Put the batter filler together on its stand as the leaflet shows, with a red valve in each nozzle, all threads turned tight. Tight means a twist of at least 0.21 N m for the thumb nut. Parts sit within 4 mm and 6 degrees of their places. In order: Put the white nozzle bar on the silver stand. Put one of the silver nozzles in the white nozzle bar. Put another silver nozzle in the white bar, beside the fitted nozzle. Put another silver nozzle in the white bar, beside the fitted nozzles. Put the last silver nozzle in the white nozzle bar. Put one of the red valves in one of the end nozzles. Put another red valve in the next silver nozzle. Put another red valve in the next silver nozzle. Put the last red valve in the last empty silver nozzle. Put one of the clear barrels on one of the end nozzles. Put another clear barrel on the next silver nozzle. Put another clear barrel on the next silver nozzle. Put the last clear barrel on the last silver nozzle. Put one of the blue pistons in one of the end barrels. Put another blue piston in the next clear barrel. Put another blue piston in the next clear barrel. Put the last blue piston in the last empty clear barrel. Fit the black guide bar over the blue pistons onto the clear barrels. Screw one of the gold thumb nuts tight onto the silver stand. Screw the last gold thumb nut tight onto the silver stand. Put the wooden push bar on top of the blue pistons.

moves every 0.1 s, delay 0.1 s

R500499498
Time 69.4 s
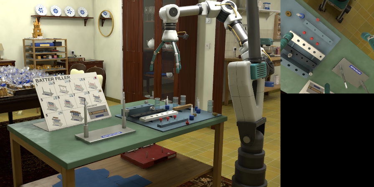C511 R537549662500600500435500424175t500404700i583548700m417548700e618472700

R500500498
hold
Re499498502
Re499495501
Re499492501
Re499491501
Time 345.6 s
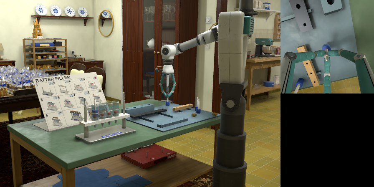C511 R544603757500600500509500600005t500490699i507503699m492505699e616500713

Rm508495497
hold
Ri491494496
R499496497t500508497m509494496
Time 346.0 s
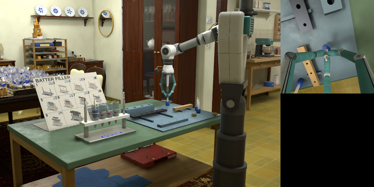C511 R544603757500600500509500600005t500490699i507503699m492505699e616499713

R494486490
R487474480
R477470464e496489501
R468472451e492488500
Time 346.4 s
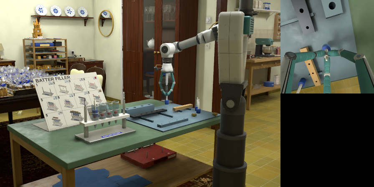C511 R541599754500600500509500600005t500490699i506503699m492505699e617499713

R462476443e485489500
R459478439e480491500
R459478439e477493500
R459478438e473493499
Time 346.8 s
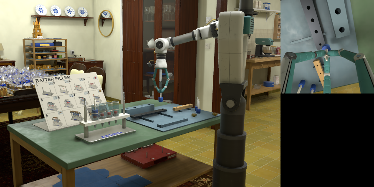C511 R529591737500600501509499600005t500490699i506503699m492504699e613495713

R458478438e469491498
R458479438
R458479438500500501500
R459479438
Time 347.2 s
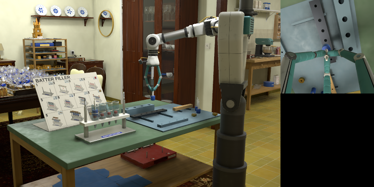C511 R516585718500600501509499600005t500490699i506503699m492504699e604492712

R459479438
R459479438
R458479438e455489488
R459479438e452489485
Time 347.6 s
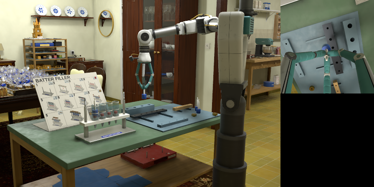C511 R502579699499600501509499600005t500490699i506503699m492504699e591489710

R459479438e453489483
R459479438e452490480
R459479438e451490477
R459479438500500501500
